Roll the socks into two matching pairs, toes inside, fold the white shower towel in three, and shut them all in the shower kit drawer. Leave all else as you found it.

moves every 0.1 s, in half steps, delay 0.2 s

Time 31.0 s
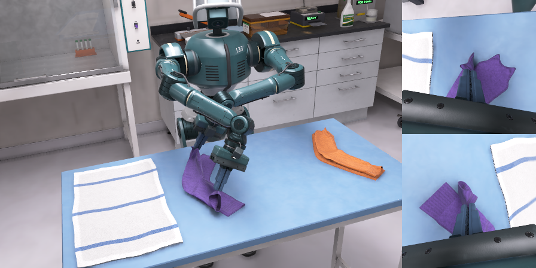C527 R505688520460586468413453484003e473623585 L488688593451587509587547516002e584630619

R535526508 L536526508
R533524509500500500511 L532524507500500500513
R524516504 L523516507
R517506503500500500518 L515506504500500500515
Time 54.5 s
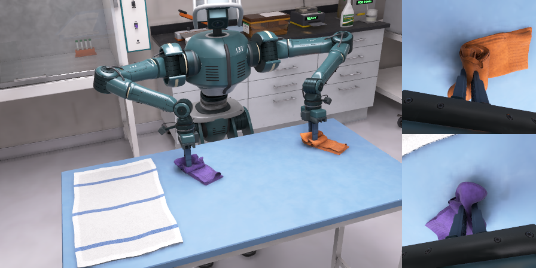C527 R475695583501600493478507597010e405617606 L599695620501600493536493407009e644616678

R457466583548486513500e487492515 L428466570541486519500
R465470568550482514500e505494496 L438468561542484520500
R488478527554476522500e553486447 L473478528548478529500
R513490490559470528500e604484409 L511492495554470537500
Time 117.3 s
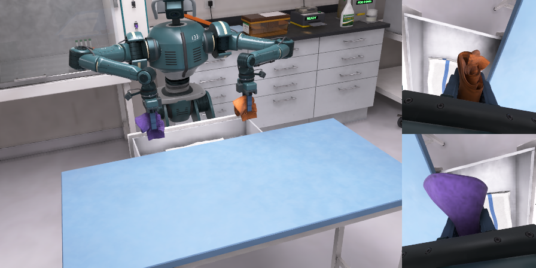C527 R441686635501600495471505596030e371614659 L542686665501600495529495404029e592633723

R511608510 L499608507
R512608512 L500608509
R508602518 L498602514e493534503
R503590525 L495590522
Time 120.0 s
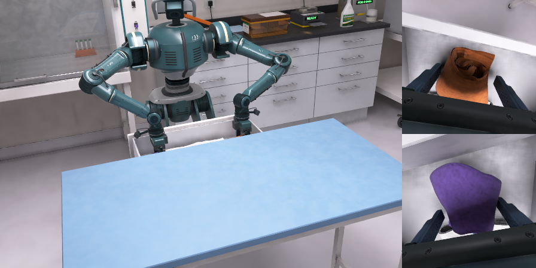C527 R441733651501600495470505595101e379635655 L538733680501600495529495404102e590652730

R500410500e475448509 L500448500
R501402502500502500500 L500448500
R502396504 L500444500
R504396509501500502485 L499438498
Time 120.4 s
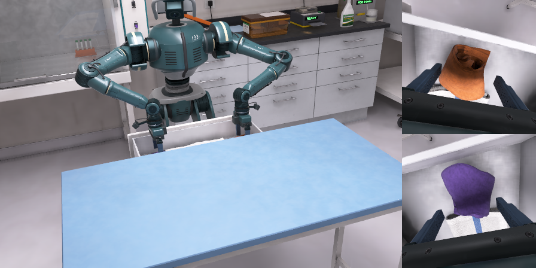C527 R441713651502600495471505596101e374626657 L538722680501600495529495404102e592648730

R511406528505500502500 L500436500
R523420551510500502463 L503436501
R534448575512500503500e530470484 L503438503
R539474592515500504460 L506438504
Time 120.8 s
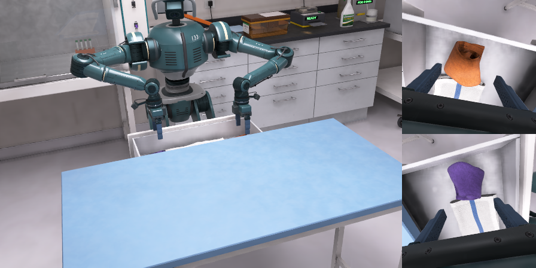C527 R444696657501600498471502596084e372618658 L538710680501600495529495404102e594643731

R545492598515500504500 L511440506
R547502599515500504461 L515440509500500500504
R550510596515500504500 L521442512
R552518595512500503463e599514466 L524444513e512468526
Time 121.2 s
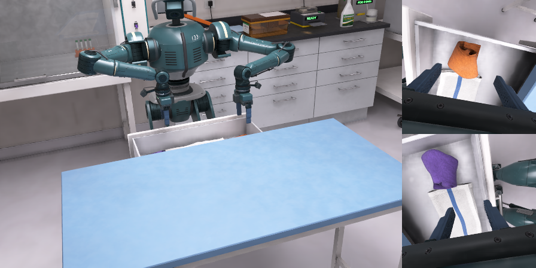C527 R453693679497599509471490595043e385616652 L541695682501600495529494404106e596637734

R553522592512500501500 L524454515
R551524589512500501470 L524462515500500500504
R548522577510500502500 L526468514
R538518560507500501500 L525472513
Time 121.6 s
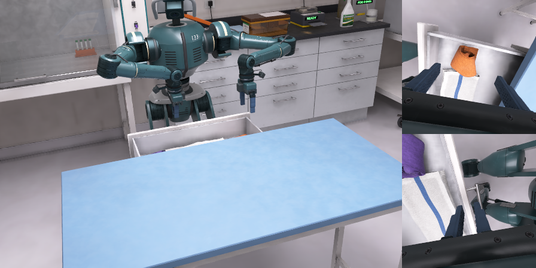C527 R463697696495598517471482594012e407620646 L545686684501600495529494404110e598632740

R520510535 L515484509
L506494504
hold
hold
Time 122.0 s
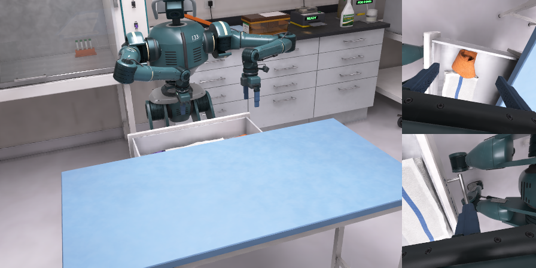C527 R468699705494598520471479594000e417624646 L549682686501600495529494404110e599630745

R500530500
R501562497
R501578493e510542502
R504570485497500499500
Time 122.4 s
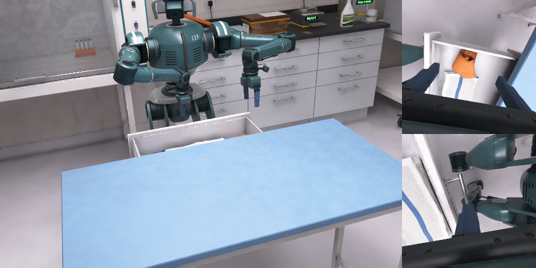C527 R468708704494598520471479593000e418629646 L549682686501600495529494404110e599630745

R508544470492500497500
R513516452485500496500
R520502427475500494500
R529500395462500489500
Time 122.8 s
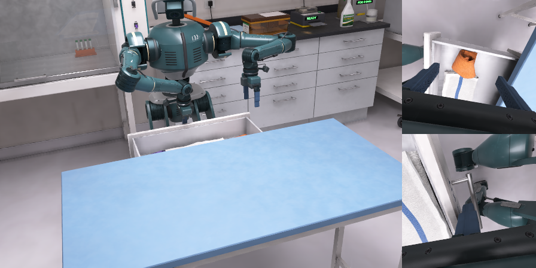C527 R470716699496599513471486595000e419633646 L549682687501600494529494404110e599630745

R533498380457500487500
R535496379457502487500e504470500
R534492381460502490500
R532490382463500491500
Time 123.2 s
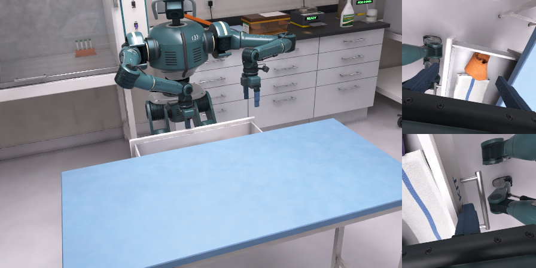C527 R476717677505599486471515595000e419628646 L549682686501600495529494404110e599630745

R534490381468500493500
R532488382473500493500
R532488382477502493500e500484500
R531486385482502495500
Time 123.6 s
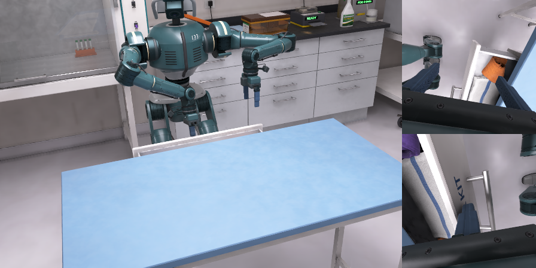C527 R482717659509595470472531591000e419626646 L549682686501600495529494404110e599630745

R529486390483500497500
R527486400485500496500
R521486420488502497500
R516486438
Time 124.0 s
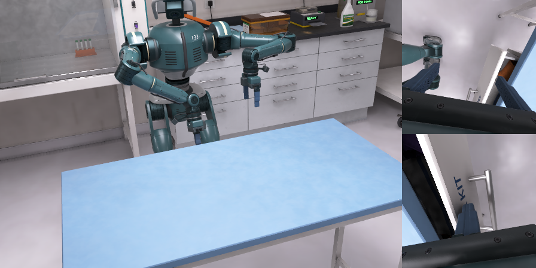C527 R488717638512592463473539588000e420626646 L549682686501600495529494404110e599630745

R512486449
R511486451
R510486454
R509486456
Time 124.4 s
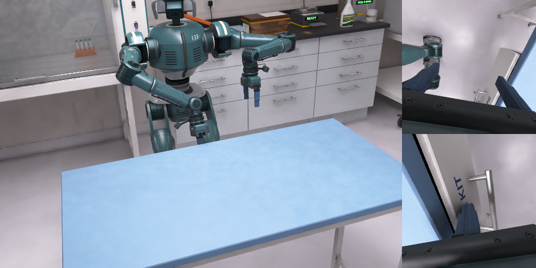C527 R491717630512592462473539588000e421626646 L549682686501600495529494404110e599630745

R507486466
hold
hold
hold
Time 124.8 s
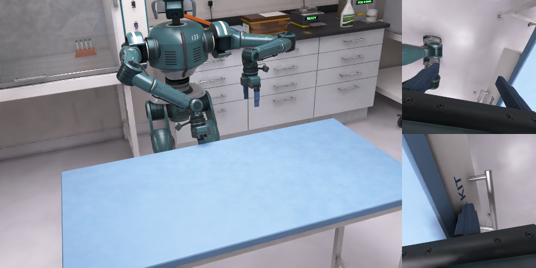C527 R491717629512592463473539588000e421627646 L549682686501600495529494404110e599630745

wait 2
R498480495493500499500
R491470519496500500510e491474500
R483464545501500502507e487466499
R473466561508500503521e480470500
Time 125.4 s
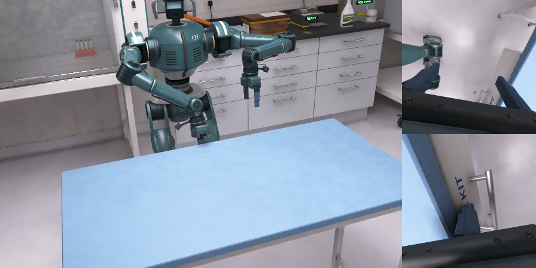C527 R490713631512592463473539588006e420624646 L549682686501600495529495404110e599630745

R462452557513502505500e463460501
R451434551518502505533
R441428549520500506500
R435430545520500506540
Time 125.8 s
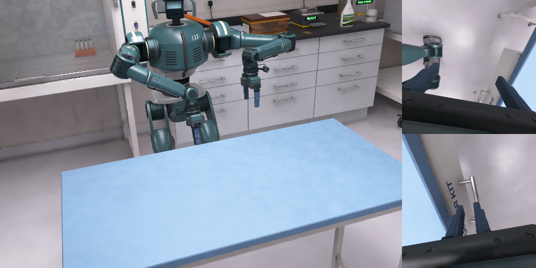C527 R481702643509596472472529591033e413616646 L549683686501600495529495404110e599630745

R427438542520500506500
R416446538519500507540
R410454534518500505538
R409460532518500505540e407480538
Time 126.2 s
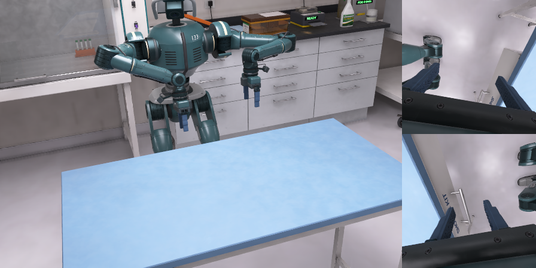C527 R467691650505598483471517594064e396608650 L549682686501600495529494404110e599630745

R418468526516500506537
R437476520513500505500
R464486512
R486494504
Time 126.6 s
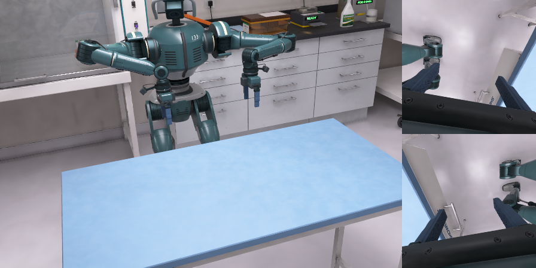C527 R450684656502600494471506595100e378605657 L549682686501600495529494404110e599630745

hold
hold
hold
hold
